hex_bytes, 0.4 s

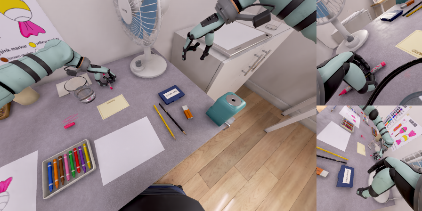R 120 208 333, 0 100 0, -100 0 0, 32, tips 13 9 104, 13 69 106, 6 37 62. L -249 390 386, 14 97 -22, -84 0 -54, 9, tips 15 -24 91, 15 -55 91, 5 -36 62. Base. Head 0 33. Camera 389, 0 83 55, 100 0 0

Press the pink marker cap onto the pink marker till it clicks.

8047FF7FD8008008009237FE7D980080782A8098008008007F97F9829800800800E1E8008008007F480280B800800800800800800800800
